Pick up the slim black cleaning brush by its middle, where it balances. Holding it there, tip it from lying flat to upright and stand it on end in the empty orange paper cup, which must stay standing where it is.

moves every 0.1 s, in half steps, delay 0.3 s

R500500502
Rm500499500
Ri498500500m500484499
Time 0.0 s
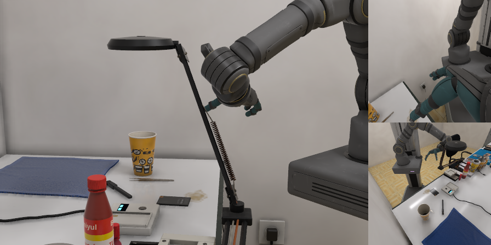C512 R527545491463553576592509539081t513490603i518589604m503590605e585489477

Ri496500500m500463488
R502498504i496500500m501453468
Ri497500500m502464463
Rm501484473
Rm501496488
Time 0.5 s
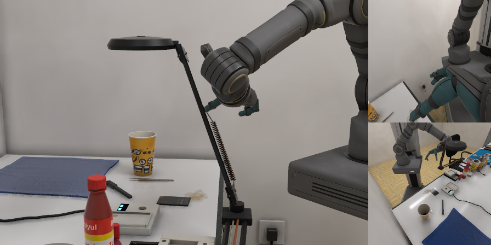C512 R527545491463553576592509539073t513490603i515589604m503562599e585489477

Rm500498494
Rm500500496
R504498506496502506500t500506501i500495501m500500497
R511498513489506515500t500511501i500489501
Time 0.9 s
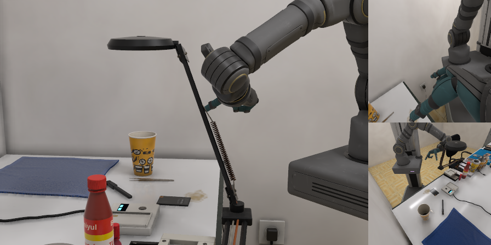C512 R527545491463553576592509539061t513490603i513589604m505537566e585489477

R519496523480510529500t500512501i500488501
R524496535472516541500t500512500i500487500
R522498547465522550500t500512500i500487500
R515504555461526554500t500512500i500488500
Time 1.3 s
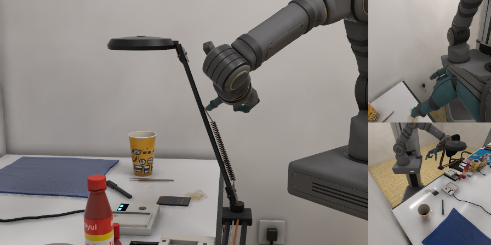C512 R528545492461554575592514537049t513497604i513580605m505537563e585488478

R505510558459530556500t500513500i500489500
R495514558459532556500t500504500i500496500
R485520557461534554500t501514497i501486497m500500498
R475526555461534554500t500500499i500498500m500500499
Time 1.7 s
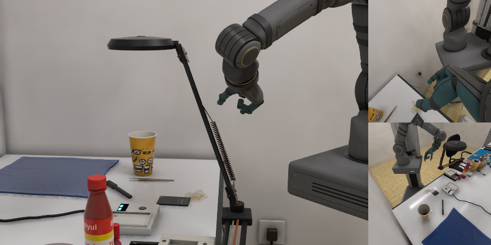C512 R531545499455556570587544521027t513511605i513565605m505537563e593479487

R465532552463536552500t500501500i500498500
R457536550463538552500t501510498i501490498m500500499
R450540545463540552500t499500501i499502501m500500501
R442542541465542550500t499498501
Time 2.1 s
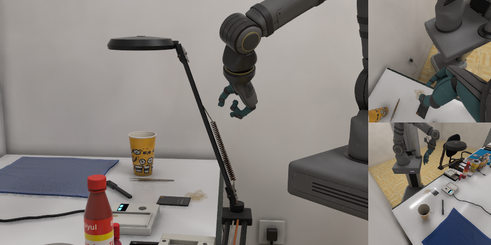C512 R528548507450556566571570494014t513520603i514557605m505537561e599475497

R436542537465544550500i499508501
R428542534467544550500
R422542534467546550500t500499500e461514486
R414542532467546550500e453520482
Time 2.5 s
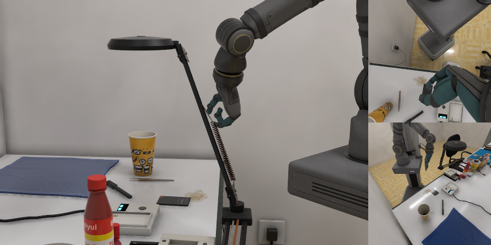C512 R520555514450555567545583466014t513520604i513558606m505536562e600474500

R408542529467546550500
R402542527467546550500
R398542527467546548500
R395542525465544548500
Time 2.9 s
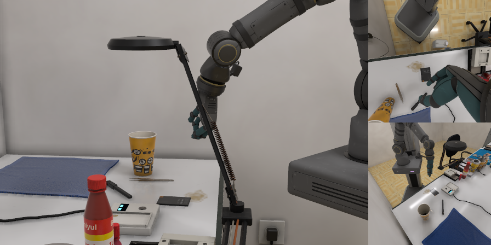C512 R507562519452554570511582444017t512519604i513560605m505537562e594476499

R393544523463544548500
R393546521461544548500
R397548519460542546500
R401550519458542544500
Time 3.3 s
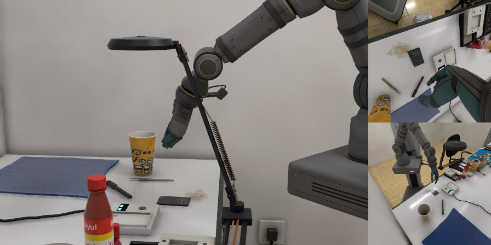C512 R491568523456555572475569432017t512519604i513560605m505537562e583481497

R409552521454542544500
R415554524452542542500
R427554524454538540500
R441552523456534534500
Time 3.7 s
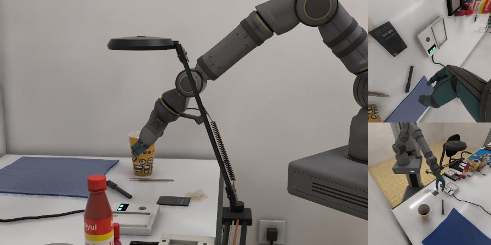C512 R475576526459559569444543430017t512519604i513560605m505537562e572489501

R457546520463528528500
R469538516471520523500
R481526511481514515500
hold
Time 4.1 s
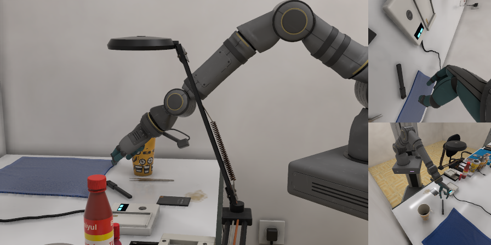C512 R464585529461567562423513437017t512519604i513560605m505537562e563499511

R496506502494502504500
hold
hold
hold
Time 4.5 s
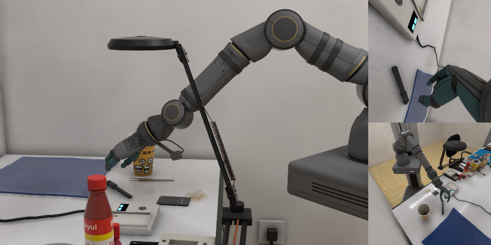C512 R460589531460571558418501443017t512519604i513560605m505537562e560504518

R502500502
R504510504
R505524510
R505538512
R505546514502500502500
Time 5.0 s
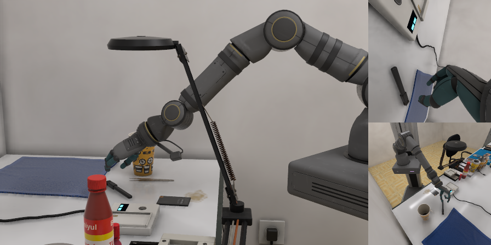C512 R460590531459571557418500442017t512519604i513560605m505537562e560505519

R505552512
R503554510
R504550506e489538521
R502542504
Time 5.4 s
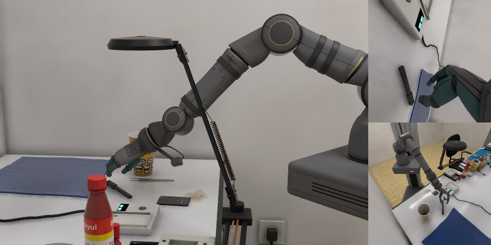C512 R461595532459571558418500442017t512519604i513560605m505537562e559508522

R502530502
R500518500
R502510502
hold
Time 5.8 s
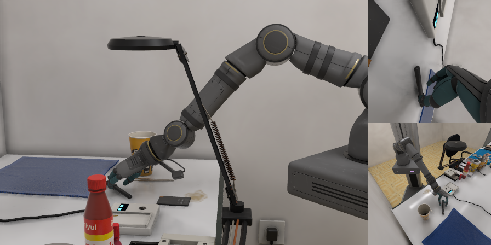C512 R461603533459570558418500443017t512519604i513560605m505537562e557513525

hold
hold
Rt501505500i500496500
hold
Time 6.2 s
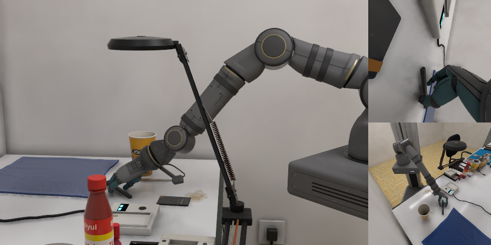C512 R461605533459570558418500442017t512519604i513560605m505537562e557515525

Ri500496500
Rt501505500i500495500
Ri500495500
Rt501504500i501495500
Rt501505500i501494500
Ri501494500
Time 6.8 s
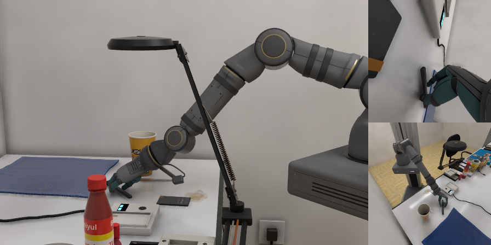C512 R461605533459570558418500442010t512524604i512557605m505536562e557515525

Rt501505500i501493500
Rt500505500i501492500
Rt500501500
Rt500505498i501492497
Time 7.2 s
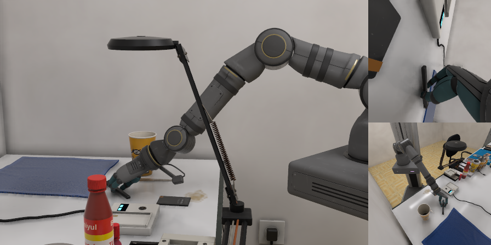C512 R461605533459570558418499442003t512528605i513552606m505537562e557515525

Rt501510496i502488495m500500497
Rt502515494i503485493
R502498502496500498500
R502488502492502498500t502514495i503484494m500500497
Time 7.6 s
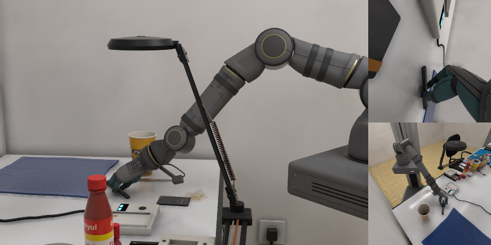C512 R461605533459570558418499442002t512529605i513550607m505537562e557515525

R500472504484506495500
R498452508474510495500t502511496i502486495m500500497
R497428520464516494500t501507498i501491497m500500497
R494406532452522494500t501506499i500492498
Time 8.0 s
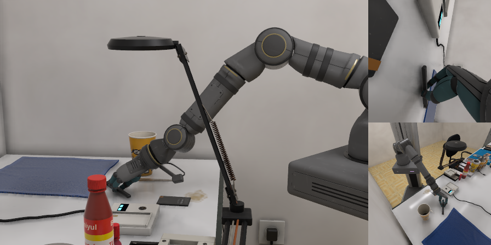C512 R461605534460572557418499443000t513531604i514550606m505537558e557515526

R494390544444526493500m500500498
R493380550438528493500
R495376556436528495500t501508498
R497376558436530495500
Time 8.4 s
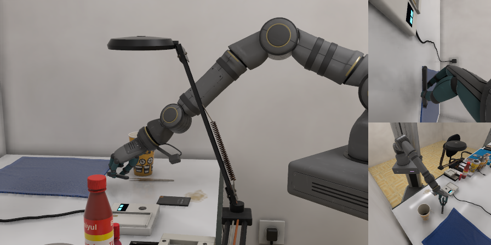C512 R461594536467583545413491452001t513529605i513549606m505537555e560509528

R503380562436530497500
R509386567436532497500
R516396569436532495500
R524410573436532493500
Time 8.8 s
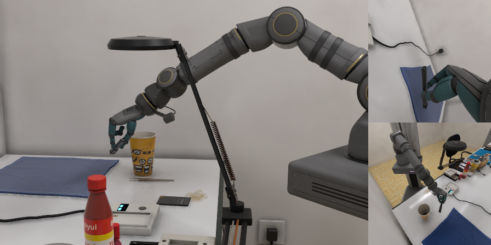C512 R460575544475595518406481471001t513529605i513549606m505537554e565503531

R532426576438532491500
R538444578438532491500
R542460578438532489500
R542478576438532489500
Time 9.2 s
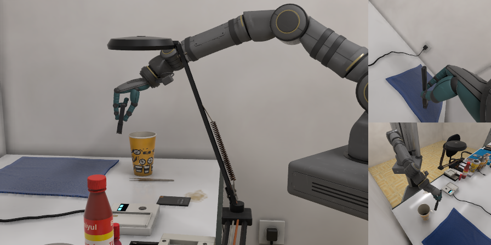C512 R462560553479597489402478495001t513529605i513549606m505537554e569501535

R539492566440530489500
R531508552446526489500
R520514533454522490500
R511516519464516492500
